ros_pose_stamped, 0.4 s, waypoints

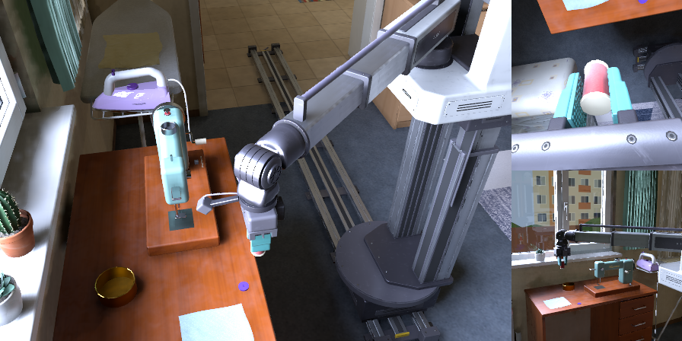R 662 531 313, 0 0 -100, -1 -100 0, 26. Camera 795 1165 1016, -15 -76 -63, -98 21 -1
pose: {position: {x: 0.6621, y: 0.5305, z: 0.3131}, orientation: {x: -1.000, y: 0.004, z: -0.001, w: 0.001}}
gripper: {position: 0.0260}

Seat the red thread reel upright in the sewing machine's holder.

pose: {position: {x: 0.7011, y: 0.3839, z: 0.3132}, orientation: {x: -1.000, y: 0.005, z: -0.001, w: 0.001}}
gripper: {position: 0.0222}
